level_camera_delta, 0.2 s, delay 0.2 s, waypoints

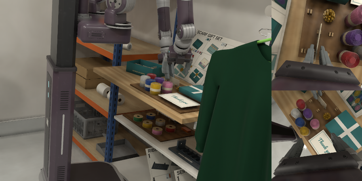R 220 420 1685, -4 87 49, 99 -1 10, 94. L 232 524 1945, 20 93 -31, -84 0 -54, 22. Base. Camera 568, 3 30 95, 99 -10 0

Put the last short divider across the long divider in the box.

R500500500500500500500 L500500500500501500478 B500500500
